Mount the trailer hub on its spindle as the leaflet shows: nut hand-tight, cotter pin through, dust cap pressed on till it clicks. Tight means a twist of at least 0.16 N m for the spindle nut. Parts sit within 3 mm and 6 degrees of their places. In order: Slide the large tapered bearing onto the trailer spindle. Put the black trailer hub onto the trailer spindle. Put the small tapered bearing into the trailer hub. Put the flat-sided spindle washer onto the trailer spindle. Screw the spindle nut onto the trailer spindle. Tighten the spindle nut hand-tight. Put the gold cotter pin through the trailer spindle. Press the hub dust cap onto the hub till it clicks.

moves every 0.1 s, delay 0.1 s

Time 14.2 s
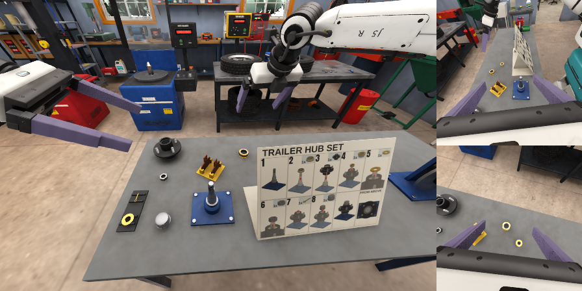C542 R536568375492590544598500517128e593505291 L454546319576560525531500405128e371554255

R496545511495500499460 L488508515498482504500
R496548510495500499460 L488507514498482504500
R497548510495500499471 L489507514498482504500
R497548510495500499500 L489508514498482504500
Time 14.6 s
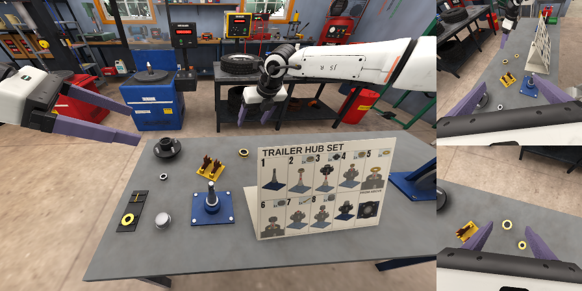C542 R534589379494593536599500517088e586515298 L449549326563565542556500417128e369551251

R497548509495499499500 L488508514498482504500
R498548507495499499500 L488508513497482503500
R498546506495500499500 L488508513496482503500
R499538504 L488508513496482503500
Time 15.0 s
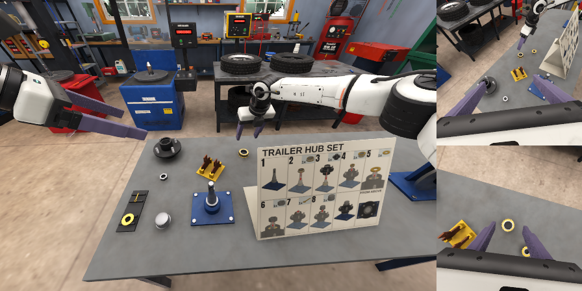C542 R533613383495596527598500518074e577529303 L443553332543571555579500439128e369549252

R499528502498500500500 L488508512497482503500
R500515501 L488507511497483502500
R500505500 L487508511496482502500
L487508511496482502500
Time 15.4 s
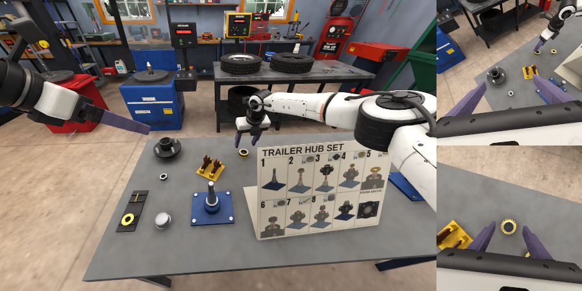C542 R533618383495597525598500518074e575534304 L439556337527575560591500459128e372548258

L488508511496482502500
L489507511496482502500
L490506510496484501500
L493504506497490500500
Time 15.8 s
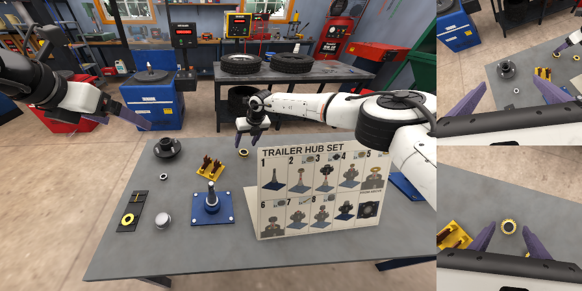C542 R533618383495597526598500518074e575534304 L433560342508580560599500487128e376548265

L497502502
hold
hold
hold
R500510501
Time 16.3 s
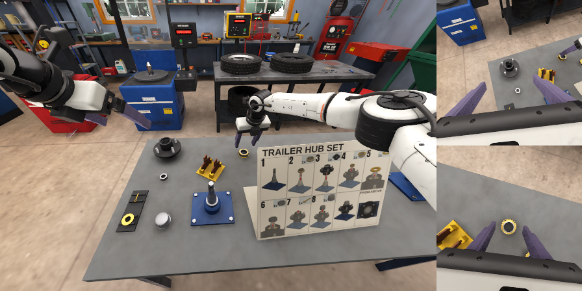C542 R533619383495596526598500518074e575534304 L433560342507580560599500488128e377548266

R499520502
R499525502
R500524502
R500520501 L500500500
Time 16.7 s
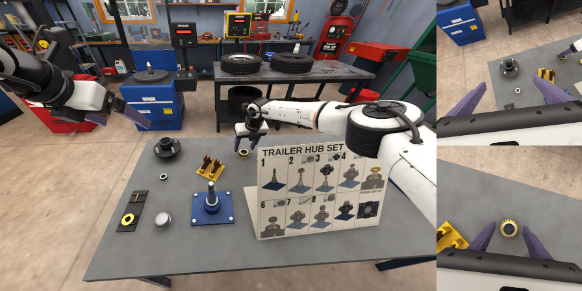C542 R533628384495597525598500518074e572540305 L433560342507580560599500488128e377548266

R500515501
R500508501
R500503500
hold
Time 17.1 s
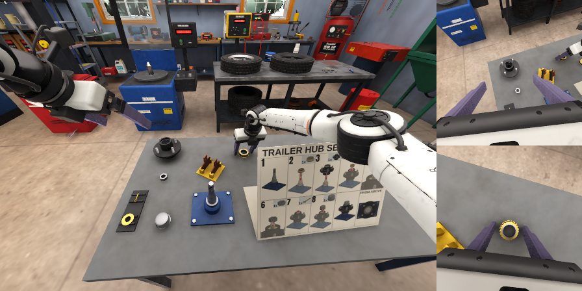C542 R533632384495597526598500518074e571543305 L433560342508580560599500488128e377548266

hold
hold
R500500500500500500460
R500500500500500500460
R500500500500500500460
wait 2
R500500500500500500460
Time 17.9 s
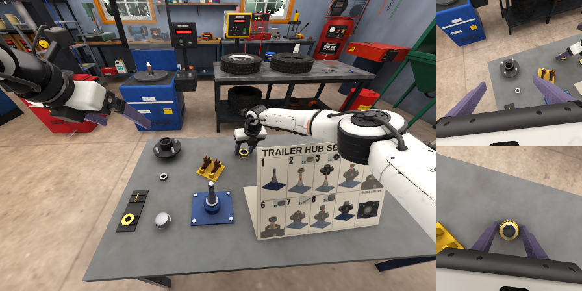C542 R533632384495596526598500518052e571543305 L433560342508580560599500488128e377548266

R500501500500500500490
R500501500500500500490
R500501500500500499490
hold
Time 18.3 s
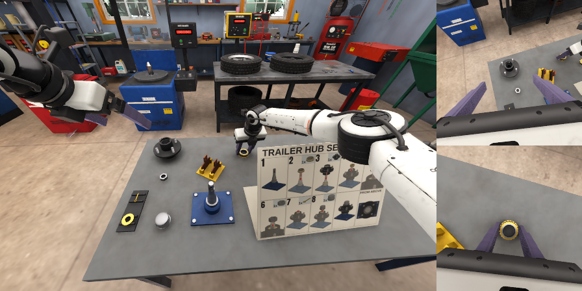C542 R533632384495596526598500518051e571542305 L433560342508580560599500488128e377548266

R500501500500500500500
hold
hold
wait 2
R499486497e504485500
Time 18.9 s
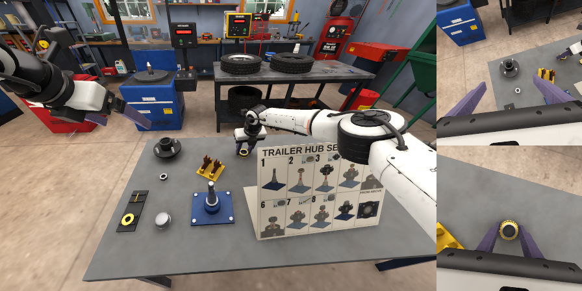C542 R533632384495596526598500518051e571542305 L433560342508580560599500488128e377548266

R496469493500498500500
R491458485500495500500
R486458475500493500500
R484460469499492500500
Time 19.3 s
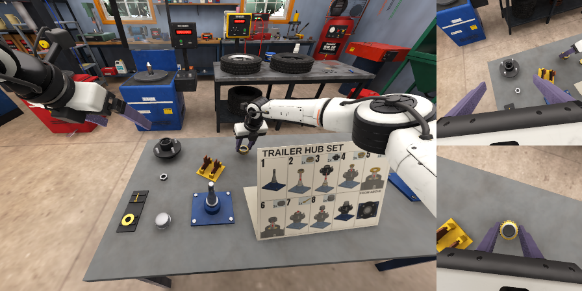C542 R529617377494596527597500524051e578529303 L433561342508580560599500488128e377548266

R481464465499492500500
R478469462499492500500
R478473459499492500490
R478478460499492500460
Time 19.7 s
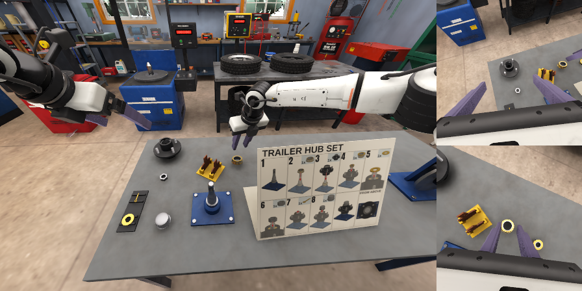C542 R521604363491596526594500535041e584518300 L433560342508580560599500488128e377548266

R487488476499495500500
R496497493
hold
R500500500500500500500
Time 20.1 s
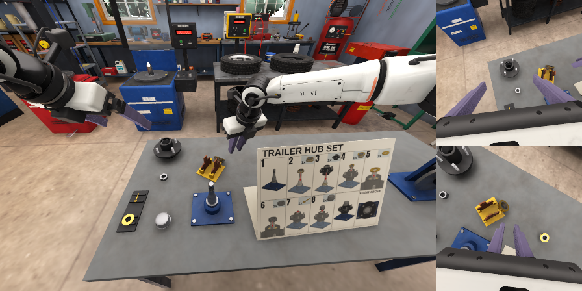C542 R517599355489596524592500540000e585515299 L433561342508580560599500488128e377548266

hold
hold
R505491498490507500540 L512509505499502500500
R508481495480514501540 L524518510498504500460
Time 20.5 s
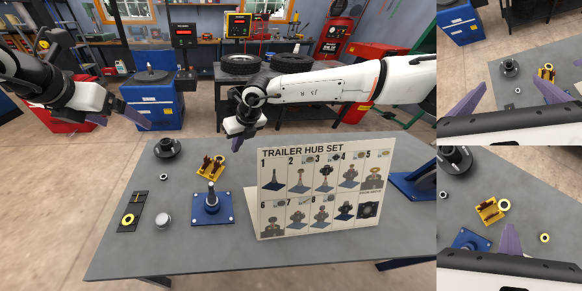C542 R517599355490597523592500539000e584515299 L433561343508580560599500488128e378549267

R508476493475516504540 L532524514497505501460
R507475492474517506540 L537527515497505501460
R506474492475517508540 L540529516497505500460
R505473493477517511536 L540529516496506500476
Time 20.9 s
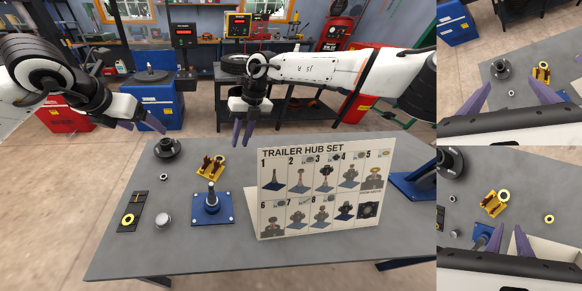C542 R520588352484598489598517511050e578518301 L448572349511583555598500480081e387554277

R505473494478517513500 L539529515497506501500
R504472495479517515500 L539529515497506501500
R503471496482517518500 L539530515497506501500
R503470498484517520500 L539529516497506501500
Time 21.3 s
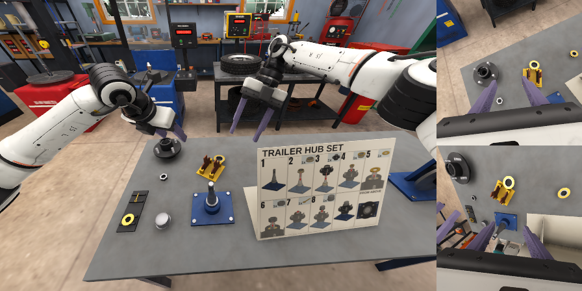C542 R522573349453581465588539473076e580523302 L468587356515587548595500470068e400558286

R504469499485517521500 L538529516497506501500
R503469500487517523500 L538530515497506500500
R503469501491517525500 L537531515498506500500
R504468502493517525500 L537531515498506501500
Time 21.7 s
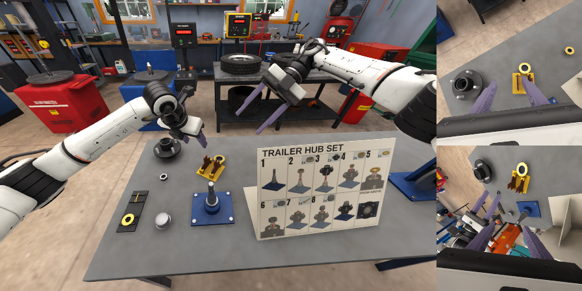C542 R524560349421552469560557444076e595530297 L485601363518589542592500461068e415561292

R505467503496517526500 L536531515497506501500
R506468504499516526500 L534531514498505501500
R507470504501515524500e535517472 L526528511499504501500
R506475503502513520500e528514473 L517522507
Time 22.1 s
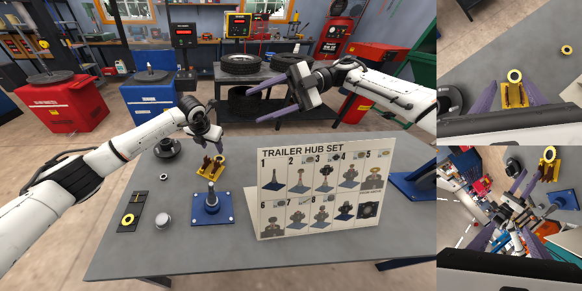C542 R526547350403521487524570433076e613538285 L498613368519591537589500455068e431563295

R503485502502508512500e516509483 L508512504500501500500
L503504502
hold
R500500500 L500500500
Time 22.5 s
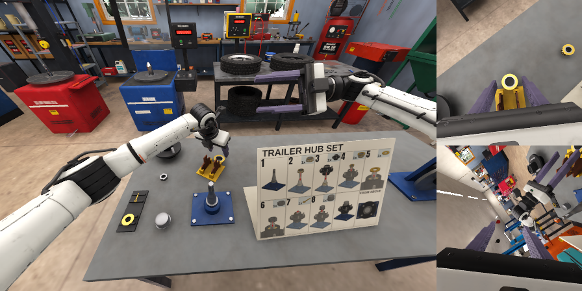C542 R527541351400506498506574433076e617540281 L502617370519591536588500453068e434564295

hold
hold
hold
L500508502
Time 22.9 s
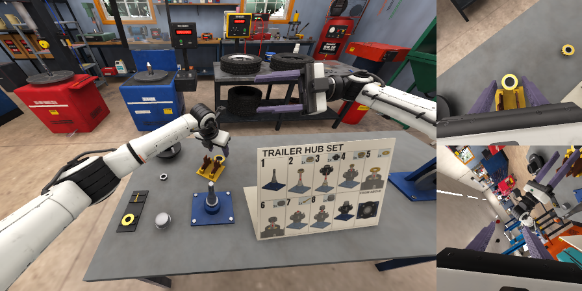C542 R527541351400507497507574433076e617540281 L502618370519591536589500453068e434564295

L501517505
L502521505
L502520504
L501517503
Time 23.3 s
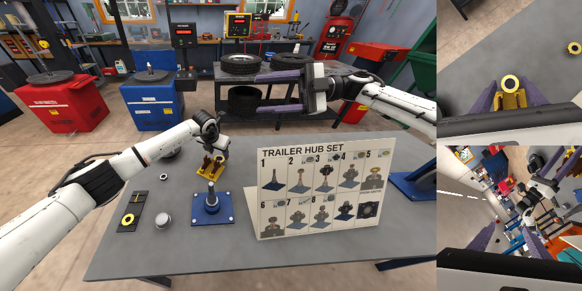C542 R527541351400507497507574433076e617540281 L502626372519591536588500453068e436566295

L501512501
L501506500
L500503500
hold
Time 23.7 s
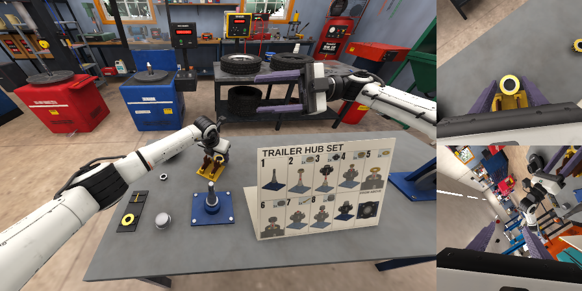C542 R527541351400507497507574433076e617540281 L503629372519591536589500453068e437568294

hold
hold
L500500500500500500480
hold
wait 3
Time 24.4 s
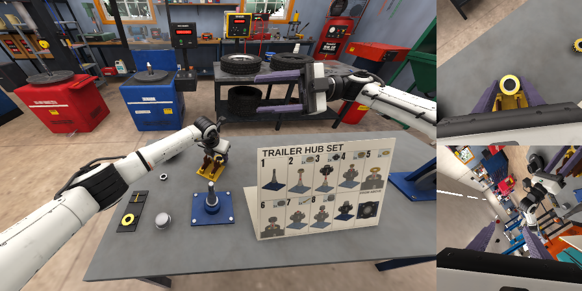C542 R527541351400507497507574433076e617540281 L503629372519591536589500453053e437568294

hold
L500500500500500500494
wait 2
L501486502
L502472503500500499500
L501461501502500496500
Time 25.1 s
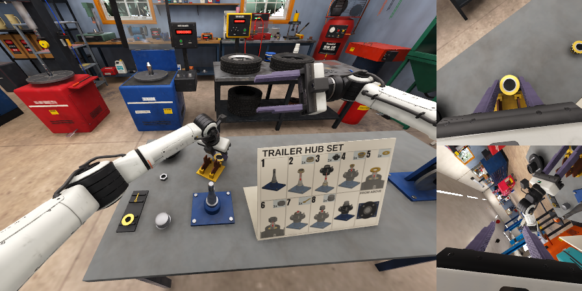C542 R527541351400507497507574433076e617540281 L503623373519591536589500453053e437565295

L500458498504499492500
L500458497507499488500
L500462496508499485500
L500465494508499484500
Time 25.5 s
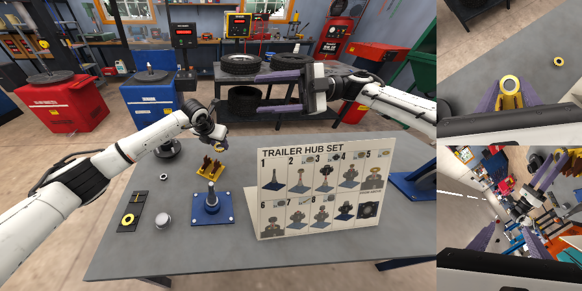C542 R527541351400506497507574433076e617540281 L503603371536581547588487454053e424565293

L499465493508498483500
L498465492509498483500
L498465491509499484500
L498465490509499484500e479515482
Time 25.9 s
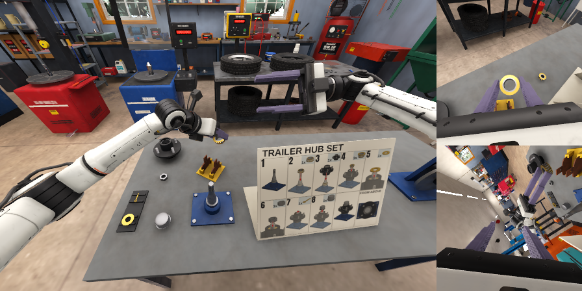C542 R527541351400507497507574433076e617540281 L502590368551565556585473454053e411570287

L497465489508499484500
L496465489508499484500
L495465489509498484500
L495465488509498484500
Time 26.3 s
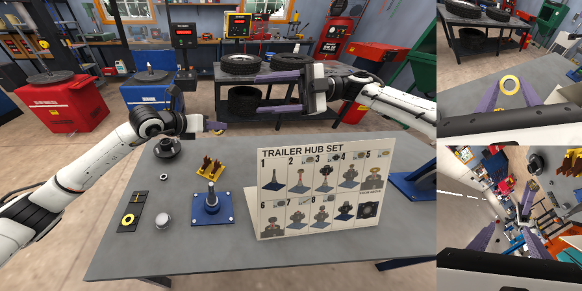C542 R527542351400507497507574433076e617540281 L500572362564540566576458451053e403577278

R497501500 L495465487509499484500
R486504501 L494465487509499484500
R473507502 L493466486509498484500
R462510503 L493466486509498484500
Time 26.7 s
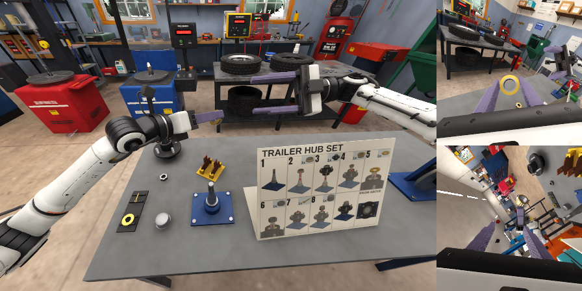C542 R521543352400507497507574433076e615541283 L498559357569517570567448447053e399584269

R457512503500501500500 L493466486509498484500
R463510503 L494469486508499485500e503517482
R474507502 L494474488507499487500e504515485
R486504501 L496484493505499492500e504510491
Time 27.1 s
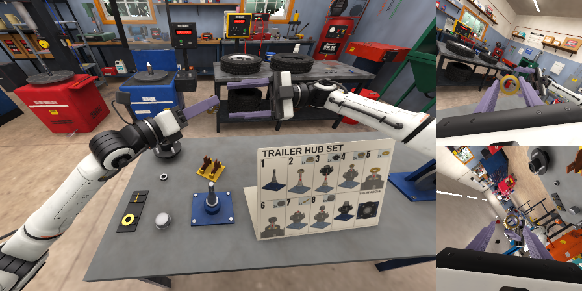C542 R505548353400506498506574433076e609543289 L495545351568493573556441442053e400591262

R495502500 L499494497
hold
hold
hold
R492499499
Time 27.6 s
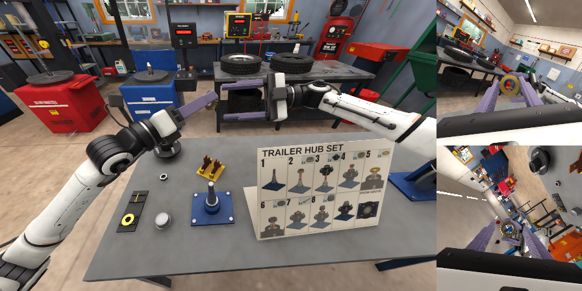C542 R504548353400507498506574433076e608543289 L494544350568490573555441441053e401592261

R484497496
R480496494
R481496495
R485497496
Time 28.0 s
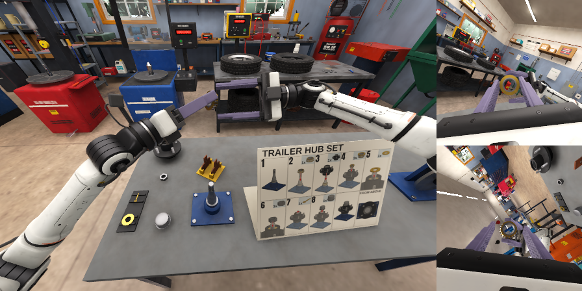C542 R496547351400507498506574433076e606543291 L494544350568490573555441441053e401592261

R490498496
R494498498
hold
hold
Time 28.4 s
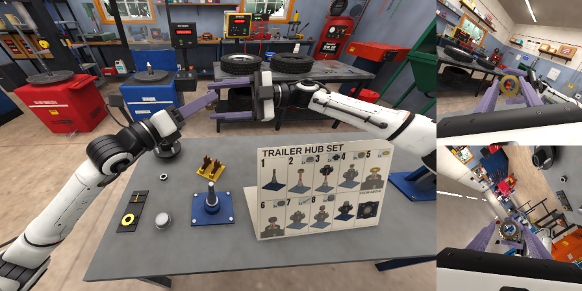C542 R493546350400507498506574433076e605543291 L494544350568490573555441441053e401592261

R500500499
hold
hold
hold
R500500500500500499472
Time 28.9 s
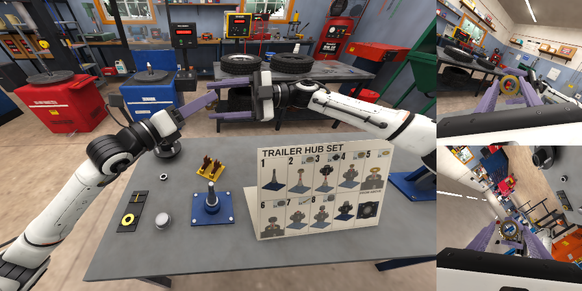C542 R493546350400507498506574433076e606543291 L494544350568490573555441441053e401592261

hold
R500499500500500500500
R500500500
hold
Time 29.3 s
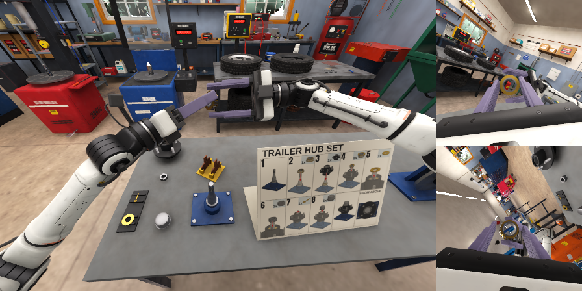C542 R493546350400507498507574433053e606542291 L494544350568490573555441441053e401592261

hold
hold
R500500500500500500494
hold
hold
L500500500500500500521
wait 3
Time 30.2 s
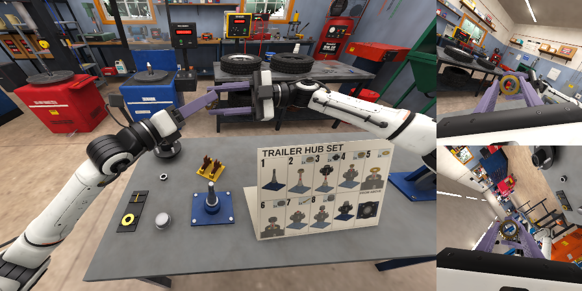C542 R493546350400507498507573433053e606542291 L494544350568490573555441441074e401592261

hold
hold
L500500500
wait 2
R504506496504498497500 L486500498
R507513492509497493500 L472501496498499502500
R505515489512496490500 L467507499495498507500
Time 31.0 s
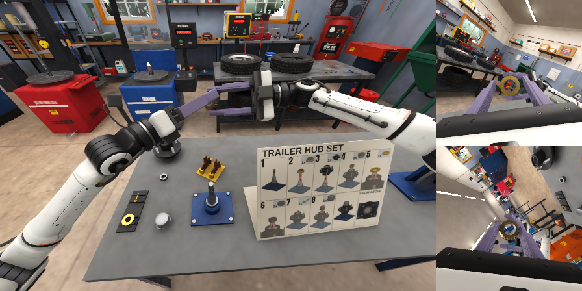C542 R494548349401511497510576436053e606542290 L490544350568491573555441441074e395589258

R502515487513495489500 L469514504492497512500e467468497
R501514487513495489500 L470517509490496514500e472467501
R501514486513495489500 L471520510490496514500e479471501
R500513486514494489500 L472521511490496514500e484474502
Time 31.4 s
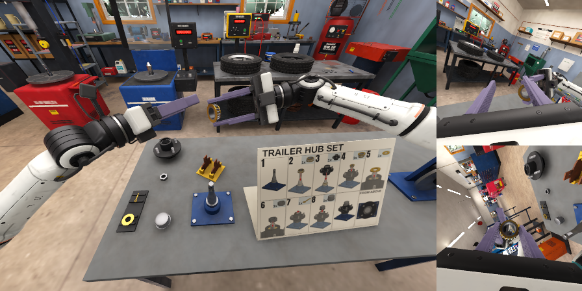C542 R495554343404528493528584453053e608537290 L476550352564512576568445452074e383576257

R499513487514494489500 L472522512490495515500
R499513487513495489500 L472523512490495515500
R500513487513495489500 L473524512490496514500
R500512487514495489500e501482497 L474523513490496514500
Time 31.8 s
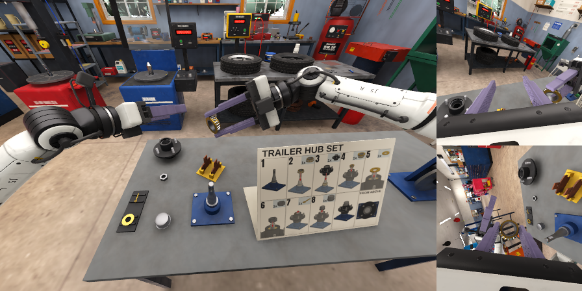C542 R495561336412547494547585477053e609531289 L462561358552539576584457466074e379568259

R500513488514495489500 L474523513490496514500
R500513488513495489500 L475524512490496514500
R499512488513495489500 L475524512490495514500
R499512487514495489500 L475524513490495514500
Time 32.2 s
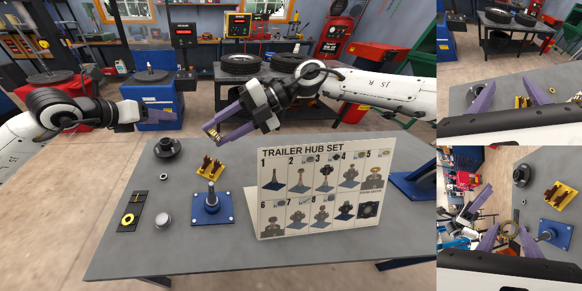C542 R495567331422562499562578499053e608523288 L451572363536560571593472477074e381563265

R500512488514495489500 L475524513490496514500
R500512489513494489500 L475525512490496515500
R499512489513494489500 L477525511491495514500
R499512489513495489500 L480523510492495513500
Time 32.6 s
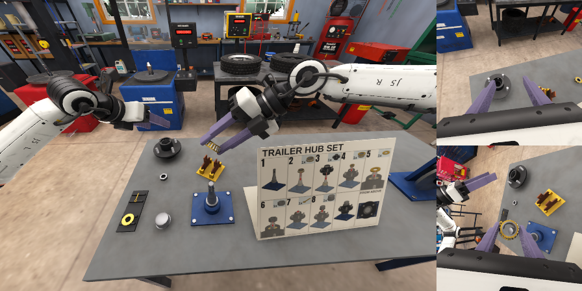C542 R494572326433574507574564520053e606516287 L440583369517576563598490486074e386561273

R500512489514495489500 L484520508492496511500
R500512489514495489500 L491512504495498507500
R500512490513495489500 L497505501
R499512490513495489500
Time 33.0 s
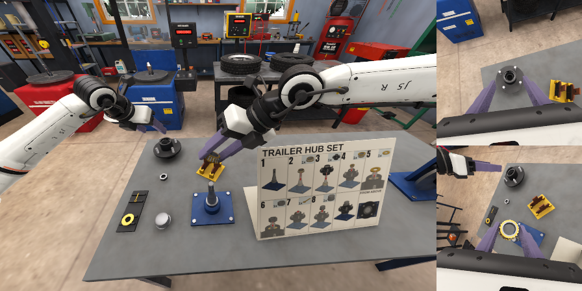C542 R494577322444581518580548536053e601506287 L436588371506582557599500490074e389559277

R499512490514495489500
R500512491514495489500
R500513492513495489500
R500513493513495489500e472483503
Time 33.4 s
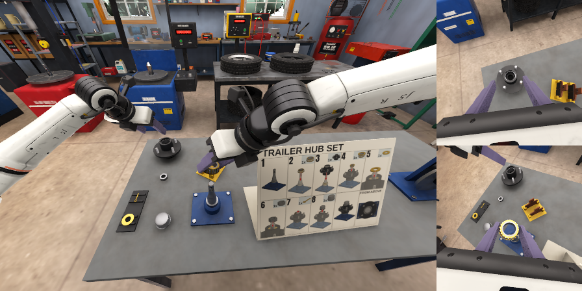C542 R494583318456584532583524550053e592498288 L436589371506582557599500490074e389560277

R500513493513495489500
R500515494511496491500
R500516495507498494500
R500511497503499497500
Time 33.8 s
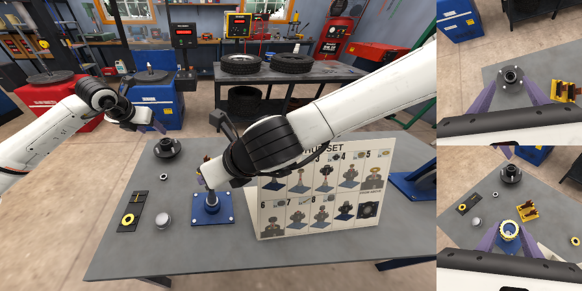C542 R494590315466583544582502558053e580495291 L436589371506582557599500490074e389560277

R500504499501499499500
hold
hold
hold
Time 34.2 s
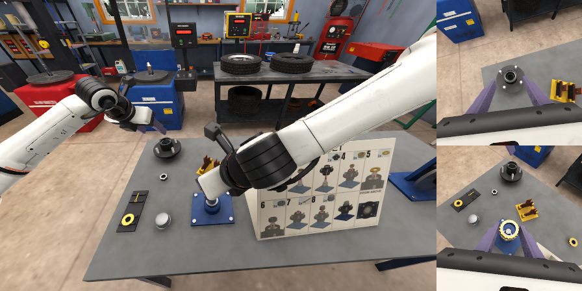C542 R494591314467583545581500559053e579496291 L436589371506582557599500490074e389560277

R500508499
R501518498
R501526499e493517512
R500531500e491521514
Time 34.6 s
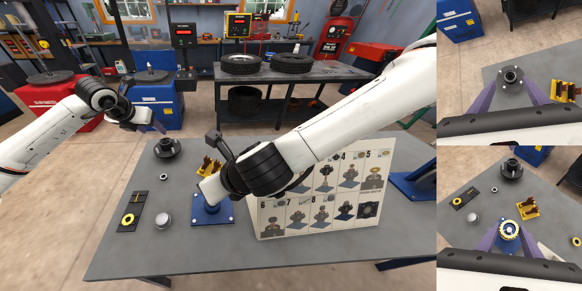C542 R494599314467583545581500559053e577501294 L436589371506582557599500490074e389560276

R500533500e491525514
R500532500e493527513
R500526499e495523510
R500520499e496518507
